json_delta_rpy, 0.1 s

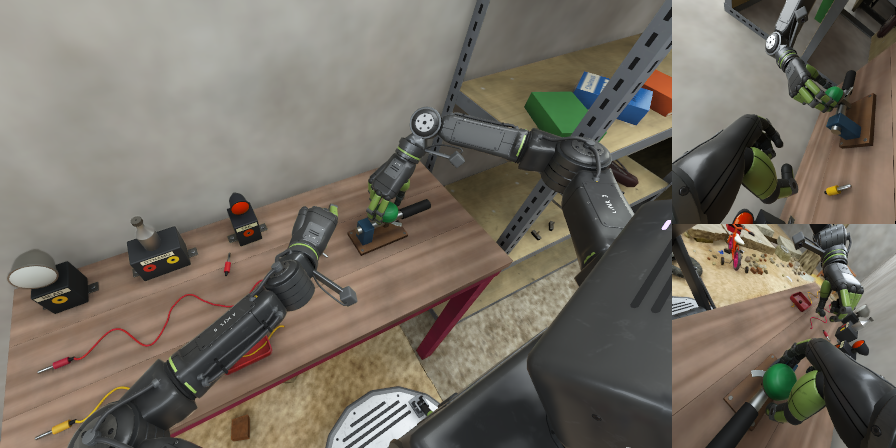R 498 -184 98, 0 0 -100, -22 97 0, 63, tips 15 8 124, 23 86 126, 6 85 125, -10 40 66, -22 39 60. L 501 3 141, 56 -26 -79, -42 73 -54, 16, tips 17 -26 106, 17 -68 108, 6 -44 74, -10 -40 66, -22 -39 59. Base. Camera 108 217 737, 51 -33 -79, -51 -86 2

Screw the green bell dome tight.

{"right": {"rotation": {"roll": 0.2, "pitch": 0.3, "yaw": 11.8}}, "left": {"position": {"x": 0.2, "y": 0.3, "z": -0.1}, "grip": 0.17}}
